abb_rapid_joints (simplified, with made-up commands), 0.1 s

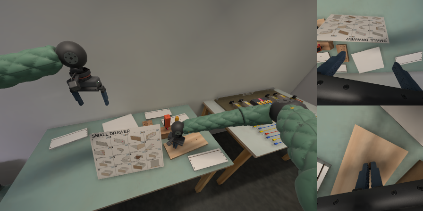R joints 79 39 -115 113 -113 65 -69, 610 -124 41, 0 0 -100, 49 87 0, 6. L joints 99 68 -84 131 101 -98 64, 567 302 486, 0 0 -100, 0 100 0, 110. Torso joints 829. Base. Camera 150 2 800, 78 0 -62, 0 -100 0
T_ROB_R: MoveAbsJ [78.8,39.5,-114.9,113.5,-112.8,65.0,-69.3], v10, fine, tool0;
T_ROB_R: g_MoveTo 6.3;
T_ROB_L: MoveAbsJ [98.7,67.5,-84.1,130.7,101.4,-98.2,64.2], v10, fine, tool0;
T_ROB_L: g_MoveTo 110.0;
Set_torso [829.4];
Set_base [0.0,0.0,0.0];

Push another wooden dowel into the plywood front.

T_ROB_R: MoveAbsJ [78.5,39.4,-115.0,113.2,-113.1,64.8,-69.3], v30, fine, tool0;
T_ROB_R: g_MoveTo 0.3;
